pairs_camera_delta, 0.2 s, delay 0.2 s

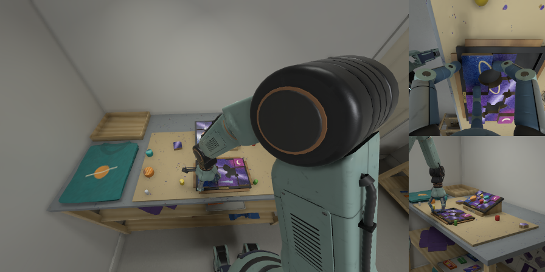R 9 217 660, 1 67 74, 45 -67 59, 63, tips 0 -42 147, 36 21 147, -31 18 146. Base. Camera 678, 0 -68 -74

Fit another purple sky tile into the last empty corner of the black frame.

position x=+0 y=-2 z=-2 grip=+5 thumb thumb_x=+0 thumb_y=-2 thumb_z=+0 index index_x=+1 index_y=+0 index_z=+0 middle middle_x=-5 middle_y=+2 middle_z=+1 | base forward=+0 left=+0 turn_left=+0.0
